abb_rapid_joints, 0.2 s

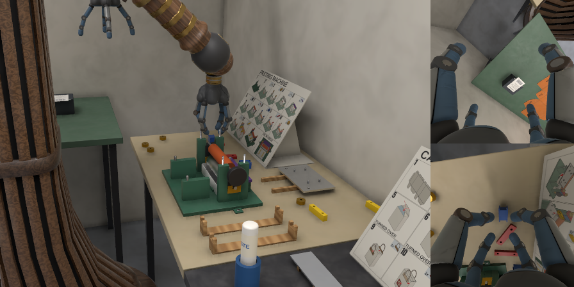R joints -2 47 -83 74 47 -85 126, 546 194 63, -1 -1 -100, 62 -78 0, 56, tips 0 -38 179, 38 0 179, 0 38 179, -38 0 178. L joints 14 93 100 130 -86 -80 -54, 204 662 382, 0 0 -100, 0 -100 0, 195, tips 0 110 179, 110 0 179, 0 -110 179, -110 0 179. Torso joints 544. Base. Camera 51 -1338 605, 30 89 -35, 95 -31 2
T_ROB_R: MoveAbsJ [-1.6,46.8,-82.6,73.5,47.0,-84.7,126.1], vmax, fine, tool0;
T_ROB_R: g_MoveTo 55.7;
T_ROB_R: Set_thumb [0.0,-37.5,178.7];
T_ROB_R: Set_index [37.9,0.0,178.7];
T_ROB_R: Set_middle [-0.1,37.8,178.9];
T_ROB_R: Set_ring [-37.7,0.2,178.3];
T_ROB_L: MoveAbsJ [13.8,93.3,100.0,130.4,-85.8,-80.3,-54.3], vmax, fine, tool0;
T_ROB_L: g_MoveTo 195.4;
T_ROB_L: Set_thumb [0.0,109.7,178.9];
T_ROB_L: Set_index [109.7,0.0,178.9];
T_ROB_L: Set_middle [0.0,-109.8,178.8];
T_ROB_L: Set_ring [-109.8,0.0,178.8];
Set_torso [544.1];
Set_base [0.0,0.0,0.0];

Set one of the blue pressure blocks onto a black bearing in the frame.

T_ROB_R: MoveAbsJ [-4.1,47.0,-81.8,70.4,46.8,-82.2,125.9], vmax, fine, tool0;
T_ROB_R: g_MoveTo 55.2;
T_ROB_R: Set_thumb [0.0,-37.4,178.7];
T_ROB_R: Set_index [37.2,0.0,179.1];
T_ROB_R: Set_middle [-0.2,37.4,179.0];
T_ROB_R: Set_ring [-37.9,0.2,178.4];
T_ROB_L: MoveAbsJ [13.7,93.3,100.0,130.5,-85.9,-80.3,-54.3], vmax, fine, tool0;
Set_base [0.0,0.1,0.0];
